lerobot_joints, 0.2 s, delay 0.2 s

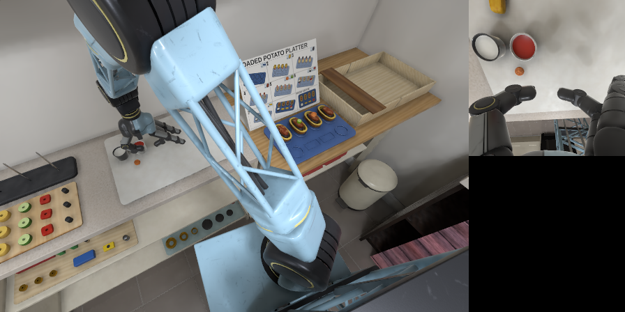R joints -40 30 -13 108 9 43 111, 602 310 91, 0 0 -100, 2 -100 0, 37, tips 0 -31 158, 30 122 160, 0 29 160, -30 125 157. Torso joints 481. Camera 8 178 761, 54 -20 -82, -35 -94 0
{"j1.pos": -40.4, "j2.pos": 29.6, "j3.pos": -13.3, "j4.pos": 108.2, "j5.pos": 9.2, "j6.pos": 43.3, "j7.pos": 110.7, "grip.pos": 24, "thumb_x.pos": 0.0, "thumb_y.pos": -31.1, "thumb_z.pos": 157.7, "index_x.pos": 30.3, "index_y.pos": 121.8, "index_z.pos": 159.6, "middle_x.pos": 0.0, "middle_y.pos": 28.8, "middle_z.pos": 159.8, "ring_x.pos": -30.3, "ring_y.pos": 125.0, "ring_z.pos": 156.5, "t1.pos": 480.9}

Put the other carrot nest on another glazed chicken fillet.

{"j1.pos": -43.2, "j2.pos": 34.3, "j3.pos": -11.2, "j4.pos": 102.0, "j5.pos": 8.9, "j6.pos": 44.4, "j7.pos": 110.7, "grip.pos": 24, "thumb_x.pos": 0.0, "thumb_y.pos": -31.5, "thumb_z.pos": 157.7, "index_x.pos": 30.3, "index_y.pos": 125.6, "index_z.pos": 155.9, "middle_x.pos": 0.0, "middle_y.pos": 28.9, "middle_z.pos": 159.7, "ring_x.pos": -30.3, "ring_y.pos": 125.5, "ring_z.pos": 156.0, "t1.pos": 480.9}
